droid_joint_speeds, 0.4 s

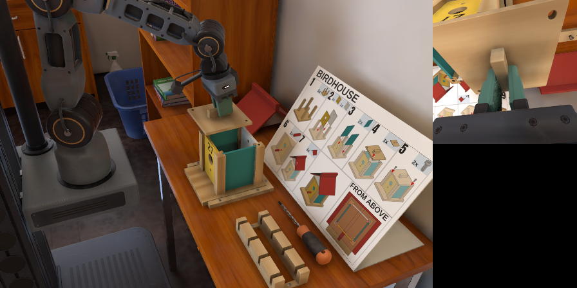R joints 23 -4 117 6 55 -27, 432 -128 188, 20 1 -98, -2 100 0, 13. Torso joints 356. Base. Camera 82 -907 678, 32 75 -58, 92 -39 0

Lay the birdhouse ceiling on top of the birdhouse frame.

[0.30, 0.24, -0.18, 0.08, -0.02, -0.28, 1.00, 0.000, 0.000, 0.000, 0.000]
